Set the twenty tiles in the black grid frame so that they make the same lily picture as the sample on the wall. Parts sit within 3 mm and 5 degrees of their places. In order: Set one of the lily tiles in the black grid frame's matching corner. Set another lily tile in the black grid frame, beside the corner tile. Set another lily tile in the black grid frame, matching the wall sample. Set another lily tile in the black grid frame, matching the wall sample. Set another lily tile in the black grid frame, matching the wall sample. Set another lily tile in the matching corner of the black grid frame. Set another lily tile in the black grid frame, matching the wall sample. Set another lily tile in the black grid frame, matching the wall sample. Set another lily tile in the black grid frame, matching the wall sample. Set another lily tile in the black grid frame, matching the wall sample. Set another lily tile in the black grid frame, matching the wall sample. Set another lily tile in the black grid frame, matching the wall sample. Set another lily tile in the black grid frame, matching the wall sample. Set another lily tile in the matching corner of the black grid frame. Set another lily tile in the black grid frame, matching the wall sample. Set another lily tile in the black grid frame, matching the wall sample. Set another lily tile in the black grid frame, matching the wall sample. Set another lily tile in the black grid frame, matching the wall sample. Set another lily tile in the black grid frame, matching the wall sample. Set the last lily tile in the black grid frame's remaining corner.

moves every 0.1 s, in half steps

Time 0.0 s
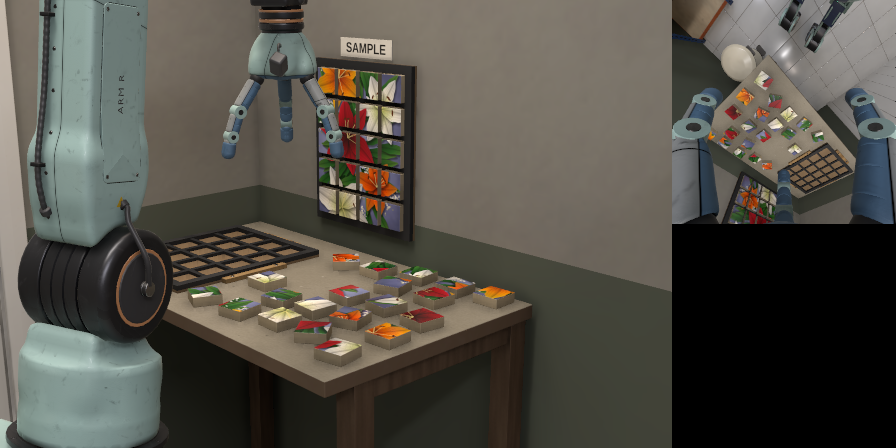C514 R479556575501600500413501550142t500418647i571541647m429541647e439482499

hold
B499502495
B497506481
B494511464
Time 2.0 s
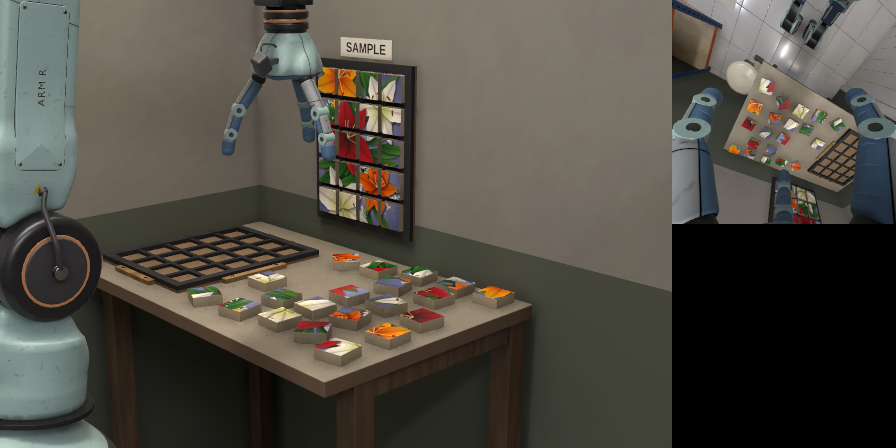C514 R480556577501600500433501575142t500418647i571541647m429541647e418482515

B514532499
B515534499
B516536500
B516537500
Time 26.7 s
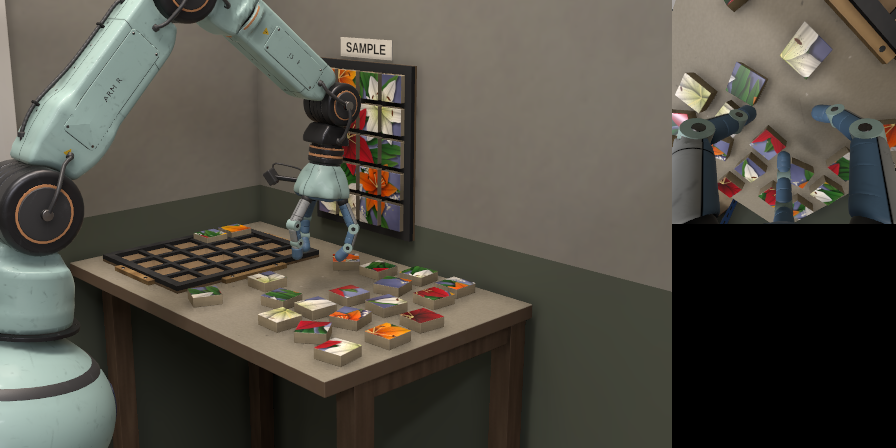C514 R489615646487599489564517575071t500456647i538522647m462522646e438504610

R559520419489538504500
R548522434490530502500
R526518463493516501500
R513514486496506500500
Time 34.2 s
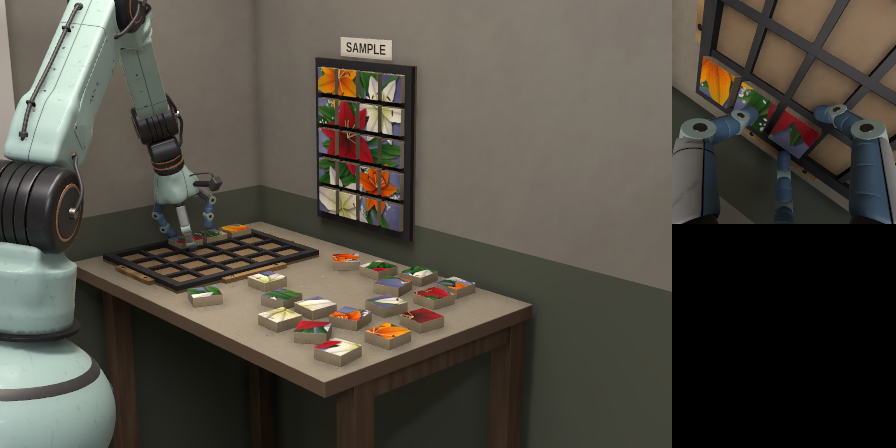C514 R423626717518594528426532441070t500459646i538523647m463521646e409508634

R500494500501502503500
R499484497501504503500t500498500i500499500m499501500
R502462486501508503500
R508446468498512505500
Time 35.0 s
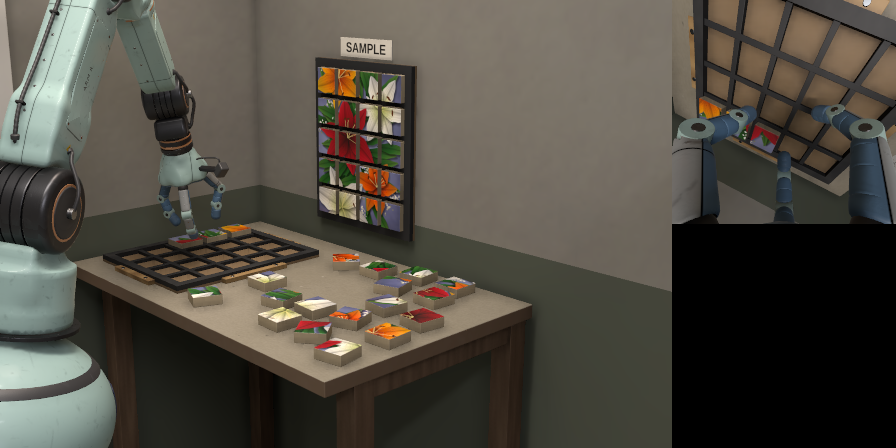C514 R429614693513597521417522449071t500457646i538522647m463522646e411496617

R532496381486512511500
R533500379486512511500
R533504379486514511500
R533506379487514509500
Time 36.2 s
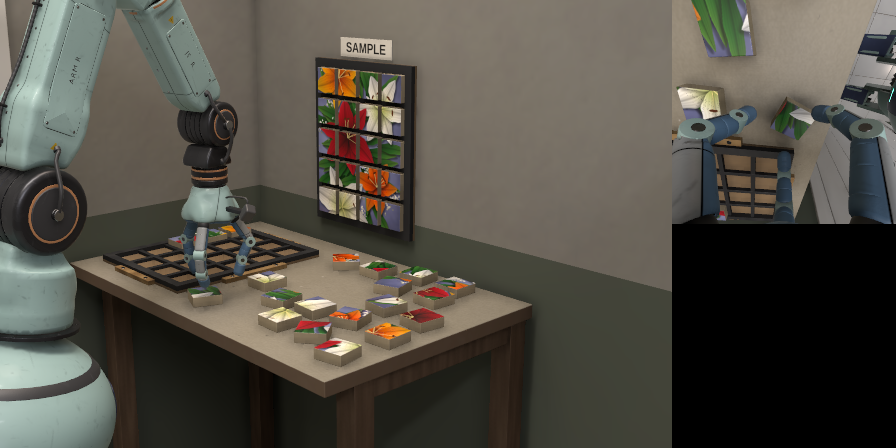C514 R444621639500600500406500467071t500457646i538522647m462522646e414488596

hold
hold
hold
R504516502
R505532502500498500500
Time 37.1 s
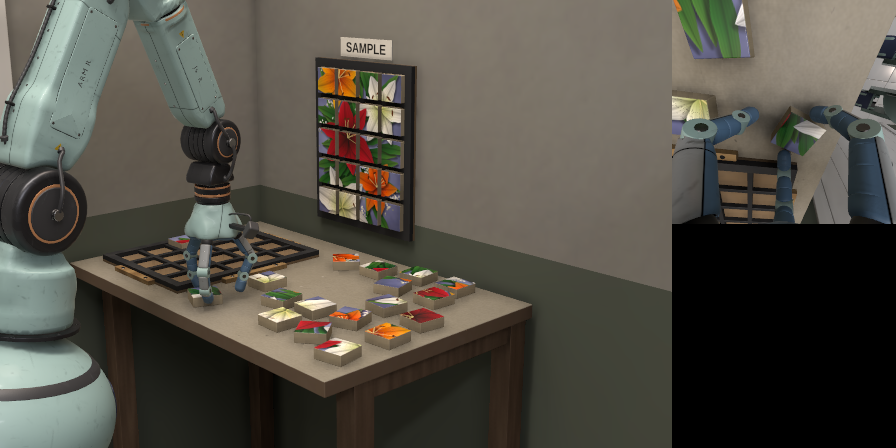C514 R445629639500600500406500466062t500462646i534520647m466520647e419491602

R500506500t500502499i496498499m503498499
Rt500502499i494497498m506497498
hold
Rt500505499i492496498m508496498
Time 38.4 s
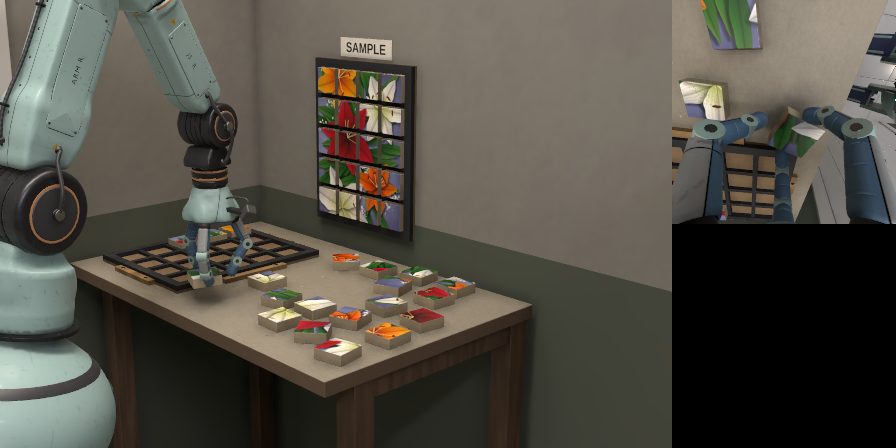C514 R443620643500600502407501464049t500470645i531515646m469515646e414488597

R456466596507482499500
R450476609509480500500
R449486607512478499500
R449492607512480499500
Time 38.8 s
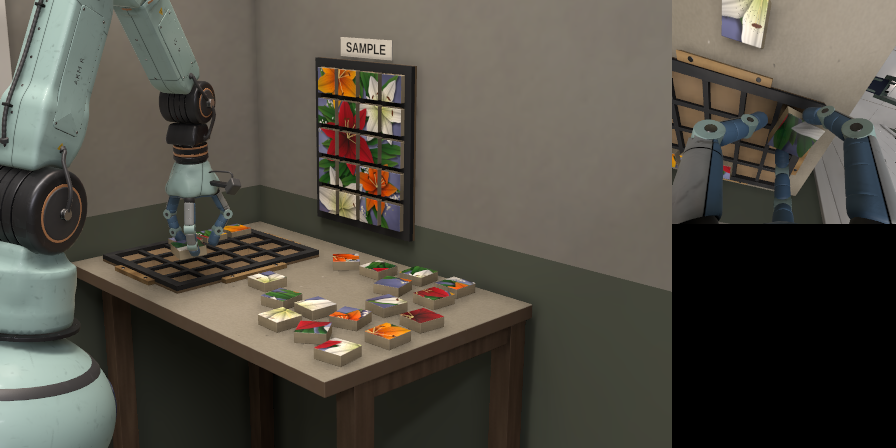C514 R433614665501600508413505451049t500470645i531515646m469515646e412489602

R449494611512482499500
R449498613512482499500
R449504611512484499500
R450508609512486499500
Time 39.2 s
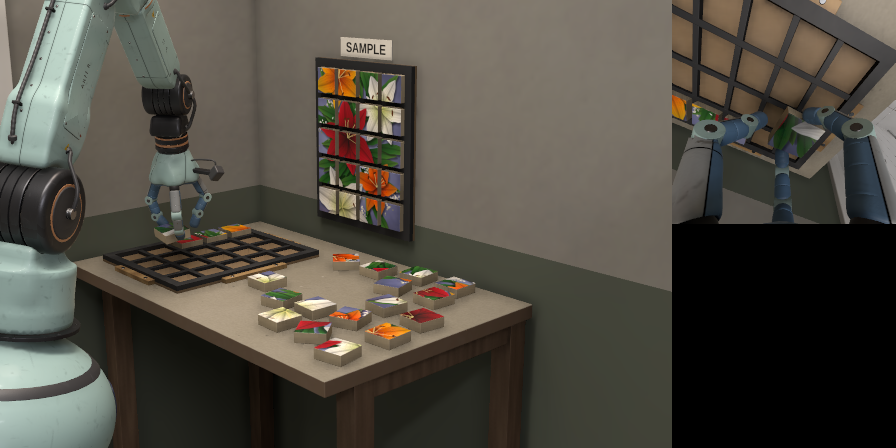C514 R421614689501599515420510441049t500470645i531515646m469515646e411494614

R454514602510488498500
R461522586510490498500
R473522558
R487518529504498500500
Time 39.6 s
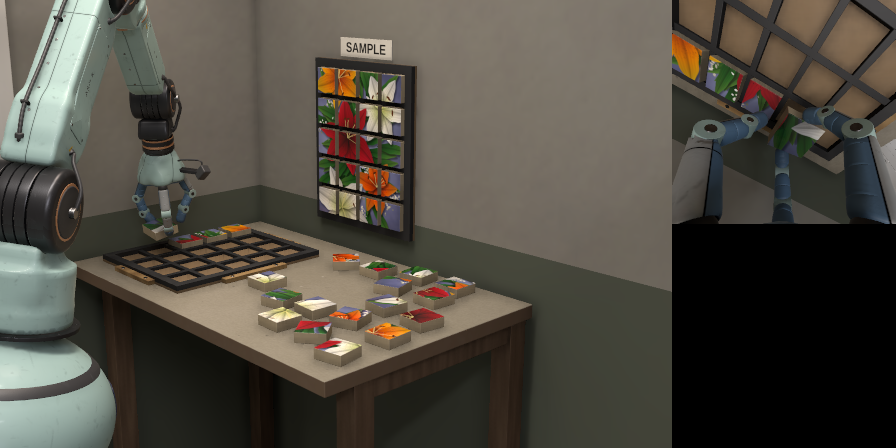C514 R413617707502598520425515436049t500470645i531515646m469515646e408501626

R496512509
R499506502
hold
hold
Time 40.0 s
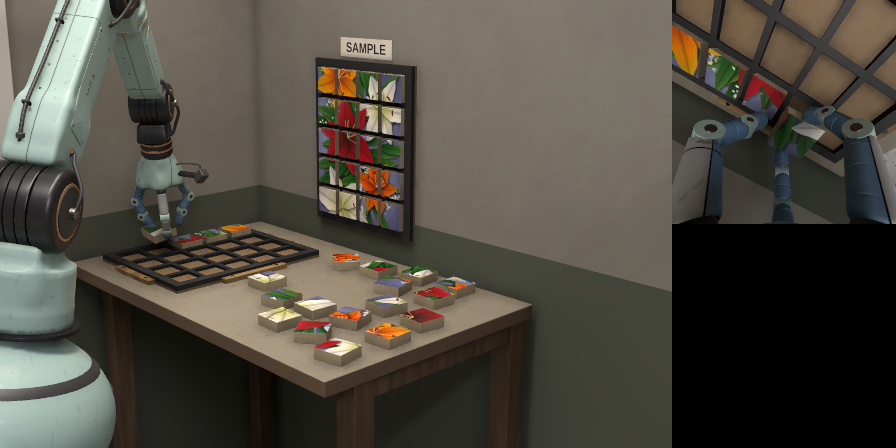C514 R412619709502598522425515436049t500470645i531515646m469515646e408502628

hold
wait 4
R500502500500498500500
R501512498
R502522496497498501500
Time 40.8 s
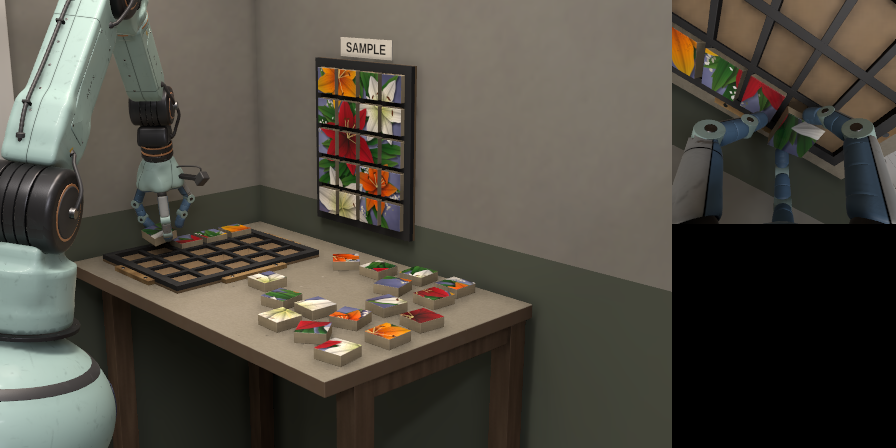C514 R412621708501598521425515435049t500470645i531515646m469515646e408503628

R501524498
R500520500499498502500
R500514500
R501510498
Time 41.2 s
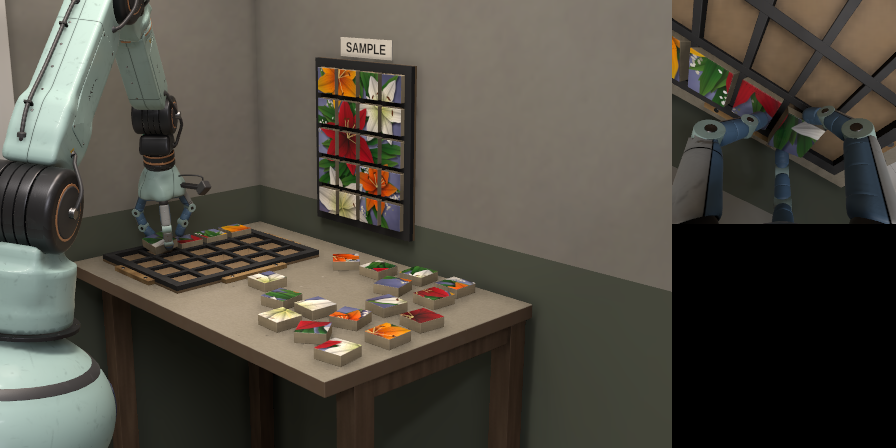C514 R412625708500598520426514434049t500470645i531515646m469515646e409505630

R501506494
R500504491
R498504495495500498500
R498506499489500495500m508499499
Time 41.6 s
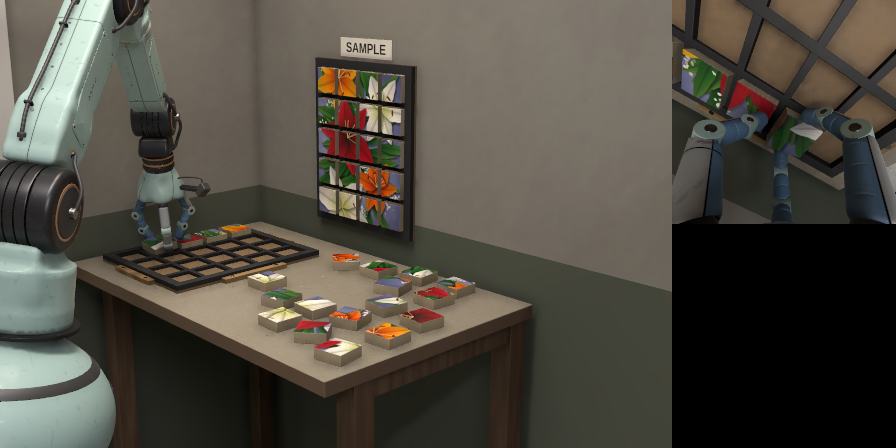C514 R412626707501598518426513434049t500470645i529514646m467513646e409505631

R499506502491500496500t500497500i497501499m505501499
R500502500t500492501i503505500m500504500
Rt500488502i507507501m496506501
Rt500489502i507507501m496506501
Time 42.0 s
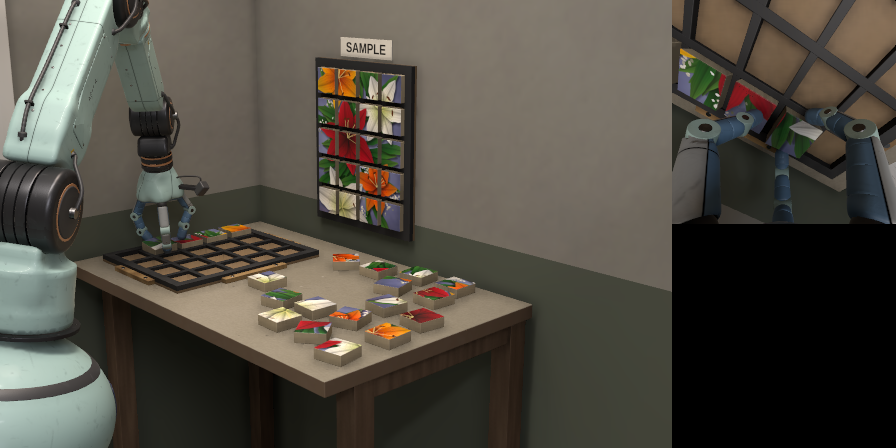C514 R412626707503599516426512434060t500463646i533519646m465517647e408506632

Rt500491501m497506501
Rt500493500i502501500m499503500
hold
hold
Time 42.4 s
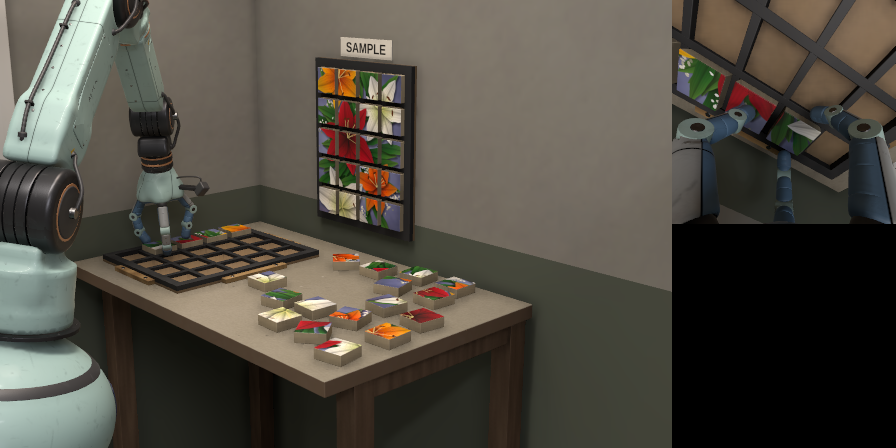C514 R412626707503599515426512434070t500454647i536521647m463521647e408506632

Rt500502500
Rt500503500
Rt500503500
Rt500503500
hold
R500494500t500502500
R503484499500504500500t500500499i502501500m499501500
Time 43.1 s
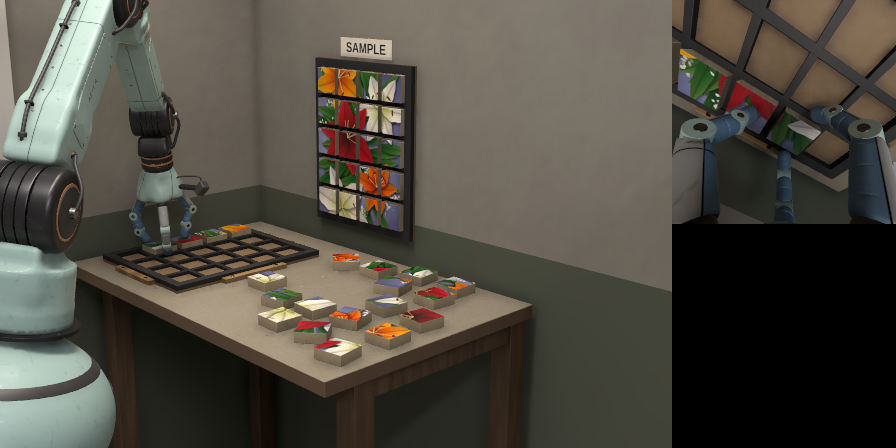C514 R412626707503599515426512434068t500458647i536521647m463521647e408506632

R513466495499516502500t500499500
R527450488500530504500t500498500i501501500
R556456477500556509500
R583472467499580513500
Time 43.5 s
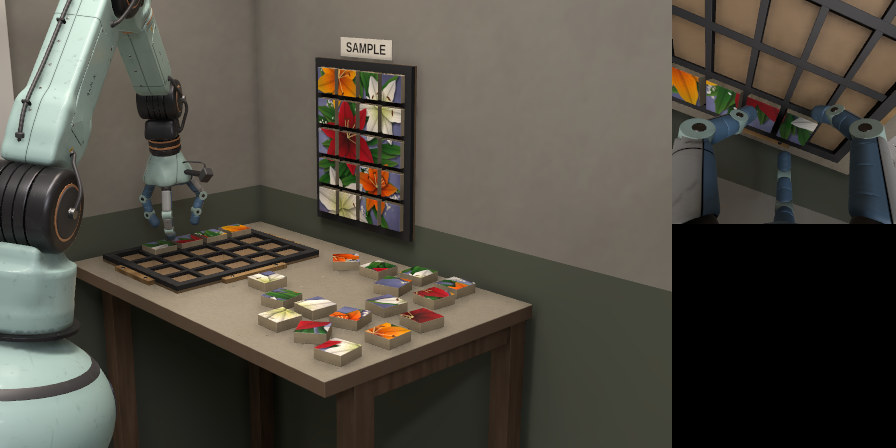C514 R419617704503599515412509454070t500457646i537522647m463522647e410502626

R594484464496590514500
R595488464497592512500
R596492463497590512500
R596494463498590510500
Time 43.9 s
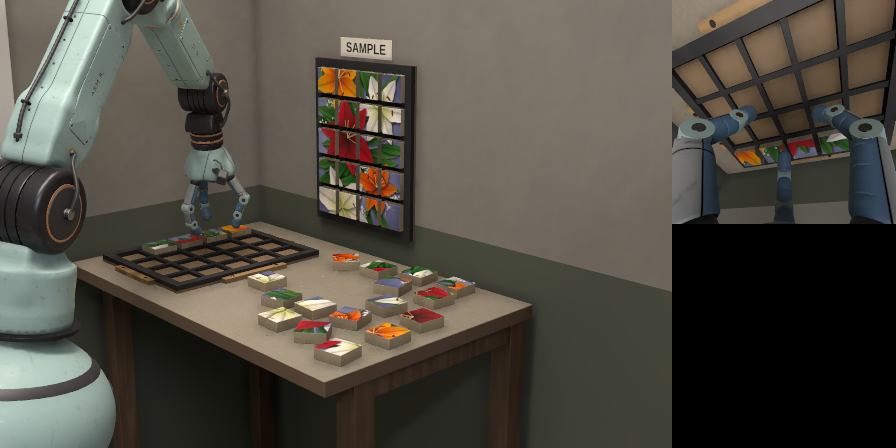C514 R440614696502599512402499521070t500457646i537522647m463522647e418501622

R597496461496592509500
R596498463496592509500
R599500462497590507500
R602502461495592506500
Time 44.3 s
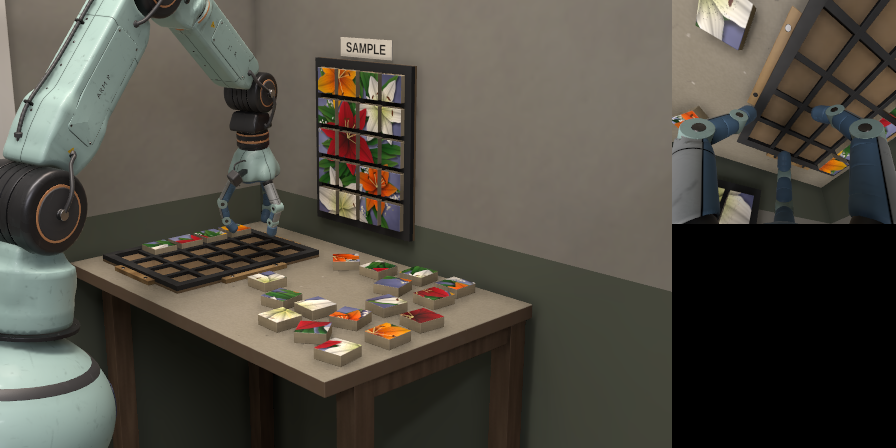C514 R462614688501600508439494579071t500457646i537522647m463522647e426503619

R602504461495590506500
R604504460496590505500
R602506461496588505500
R604508460496590505500
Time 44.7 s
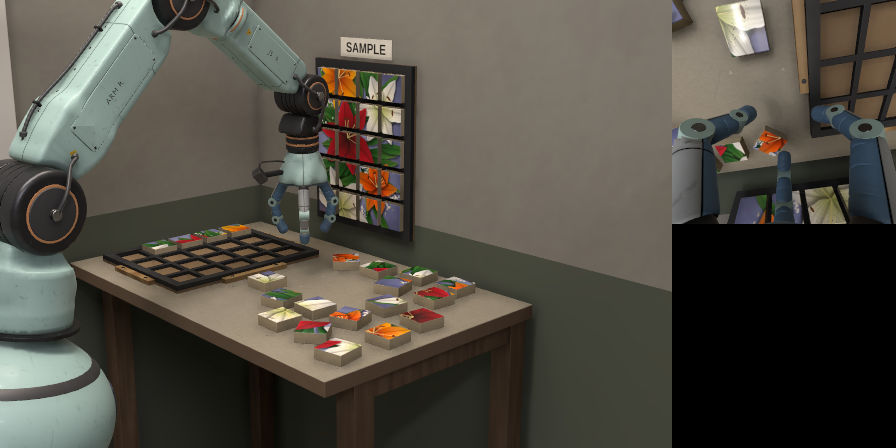C514 R484615679500600504504496600071t500457646i537522647m463522647e436508619

R604512460495588502500
R602514461495586502500
R590518466496574500500
R572522471496558498500
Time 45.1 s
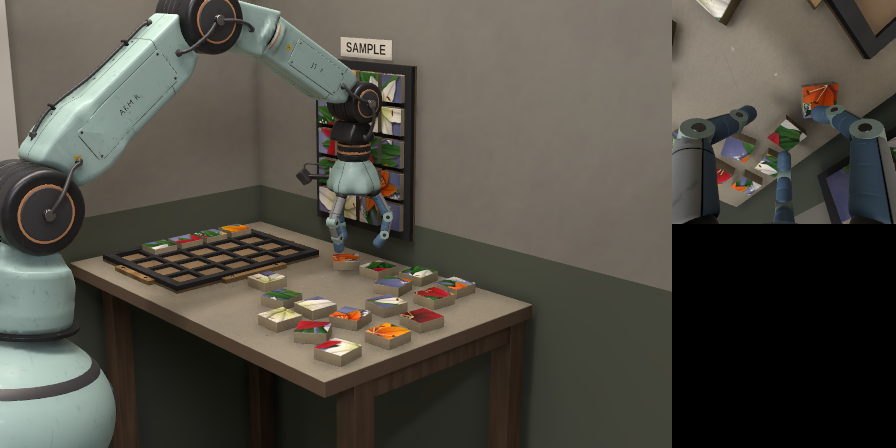C514 R506618671499600501562500578071t500457646i537522647m463522647e447517619

R541520483498534499500
R516512494500514500500
R505506498
hold
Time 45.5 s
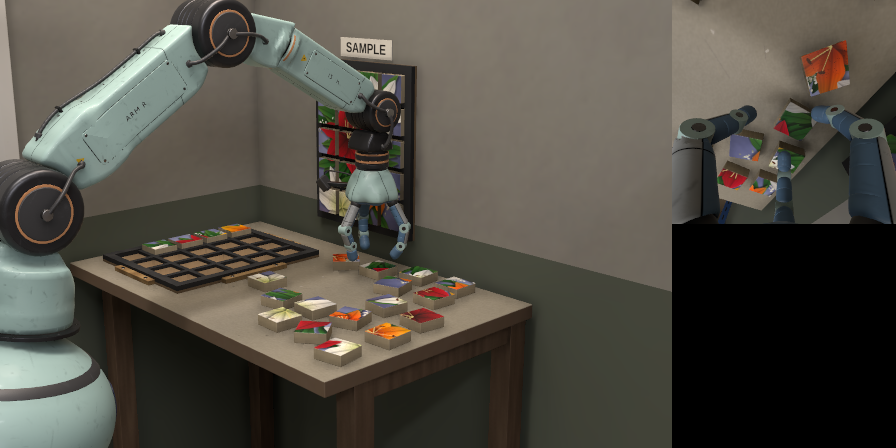C514 R512621668499600500574500567071t500457646i537522647m463522647e451521619

hold
hold
hold
R499516502
R500532504499502497500
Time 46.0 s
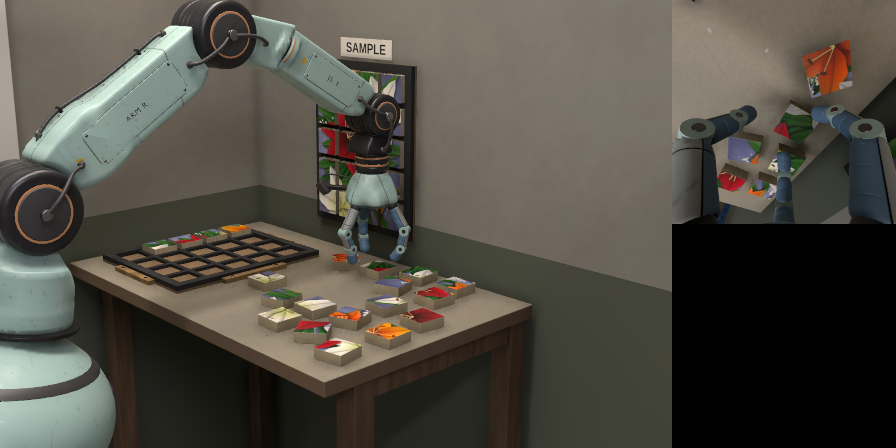C514 R512623669500600500574500567071t500457646i537522647m463522647e451521619

R500536504
R502530501500500500500t500506500i495497500m505497500
R501520498t500512500i490494500m510494500
R500512500t500512500i490494500m510493500
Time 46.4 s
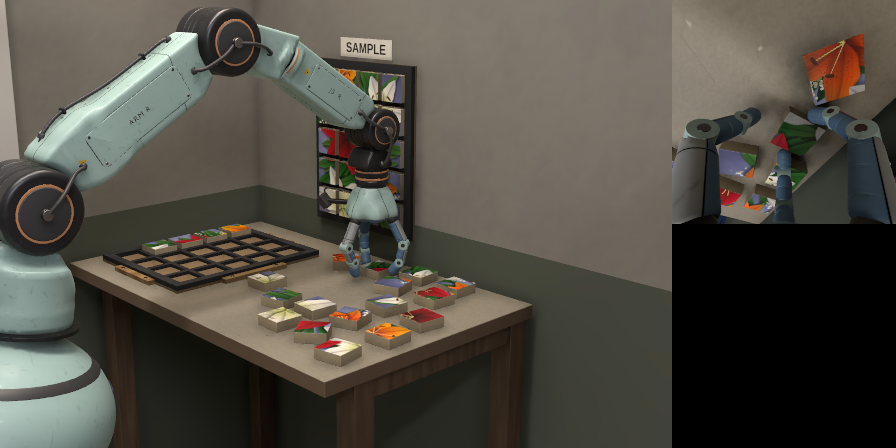C514 R512629669500600500574500567057t500464647i532519647m468519647e452524621

R500506500t500503499i495497499m505497499
Rt500502499i493497498m507496498
hold
hold
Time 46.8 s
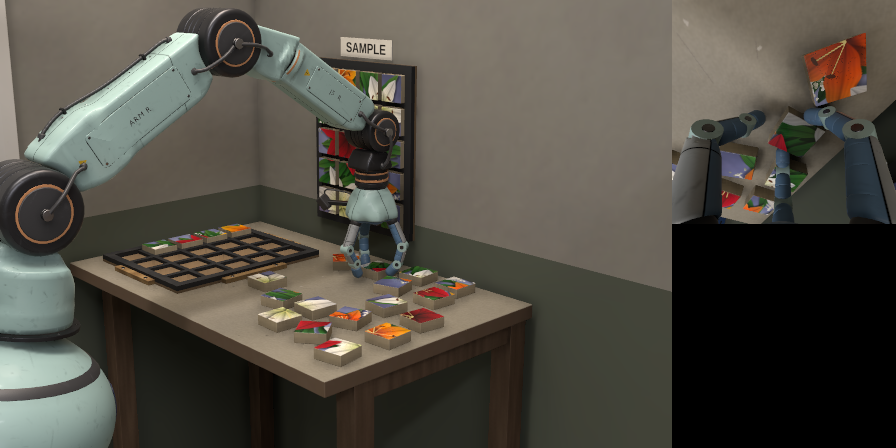C514 R512629669500600500574500567052t500468646i531516646m469516647e453525621

hold
R500494500
R497484501
R489460504500496500500
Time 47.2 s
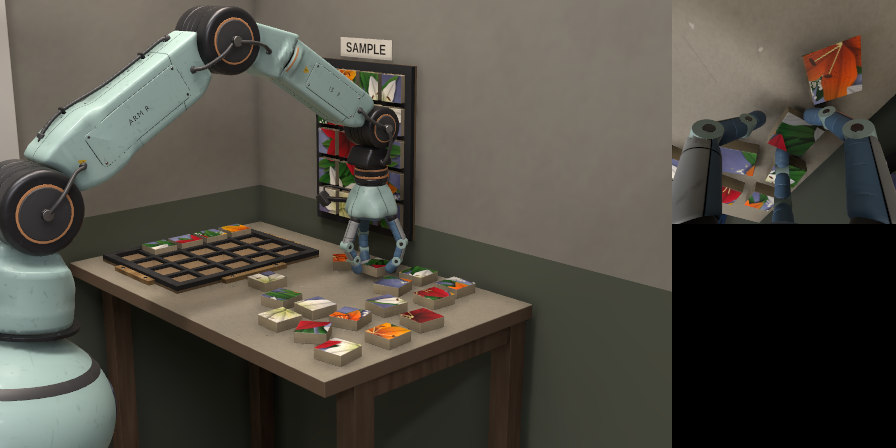C514 R511627669500600500574500567051t500468646i531516646m469515647e452524621

R475444506501488503500
R438448516502470505500
R402464526501452507500
R384474533501442507500
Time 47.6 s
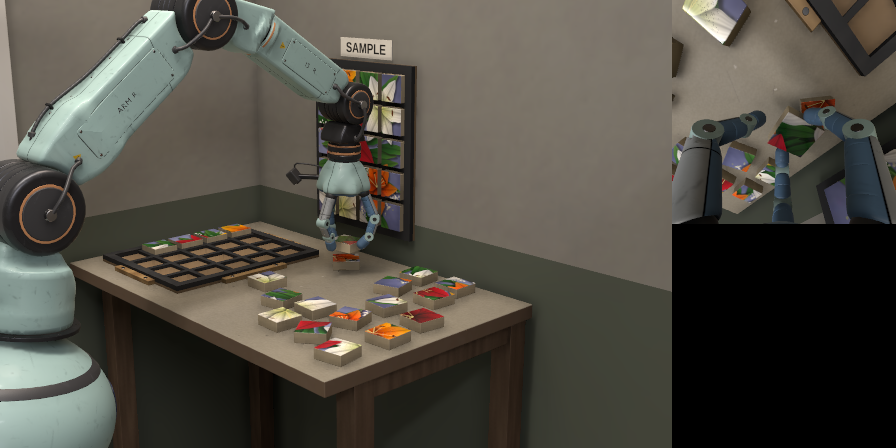C514 R496617673497600500553501585051t500468646i531516646m469515647e444514619

R383484530503442508500
R381490529504440511500
R380494531506438511500
R382496532507440510500
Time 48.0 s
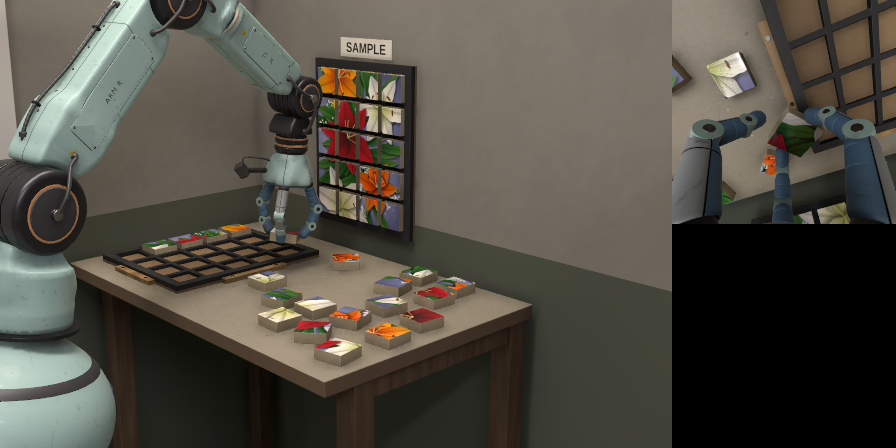C514 R469615680490600501510500599051t500468646i531516646m469515647e433507619

R382498532507440510500
R379502533508438510500
R382504532511438509500
R385508531511442509500
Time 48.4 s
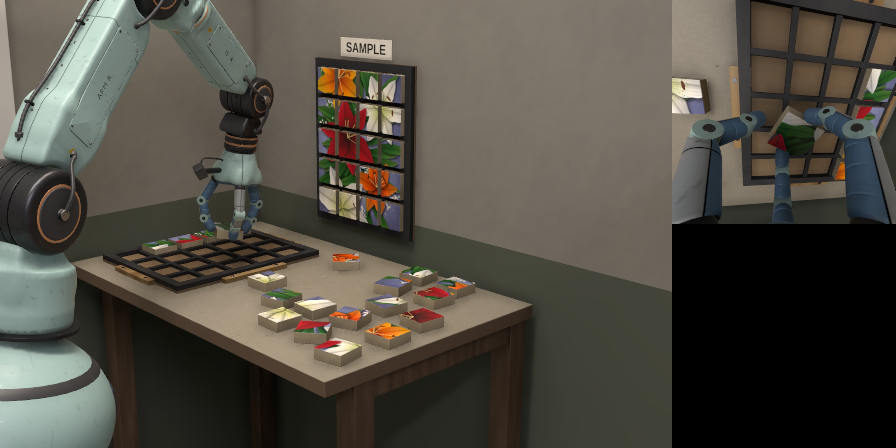C514 R446615685485599501470494595051t500468646i531516646m469515647e424503621

R385512531511442509500
R402518526509452509500
R425520521508464506500
R457518511505480504500
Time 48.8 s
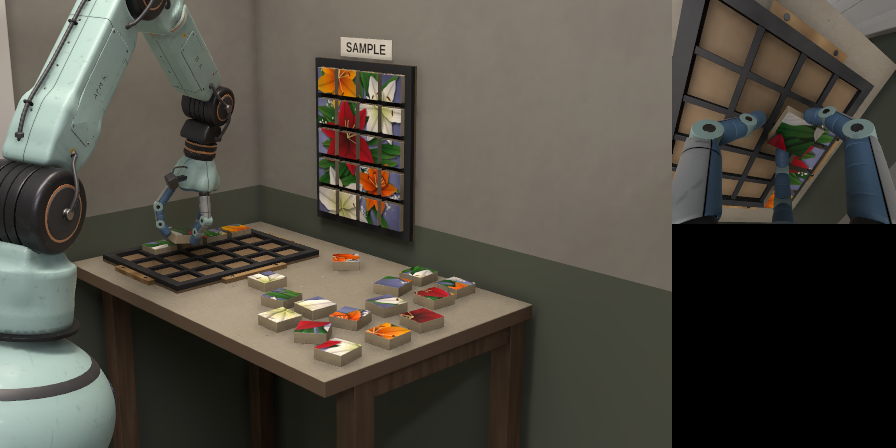C514 R424619691479598501437486576051t500468646i531516646m469515647e418503625

R480514504503490503500
R497508501
hold
hold
hold
